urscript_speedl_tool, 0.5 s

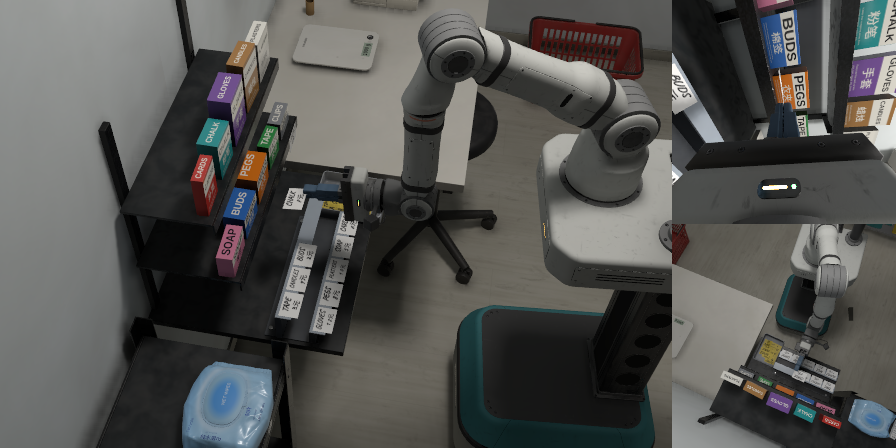R -55 1245 1149, -97 11 19, -9 -99 9, 0. Camera 1446, 0 76 65, 100 0 0

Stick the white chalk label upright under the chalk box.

speedl(in_tool([0.109, 0.211, 0.057, -0.35, 0.04, 0.21]), a=5)
rq_move(255)
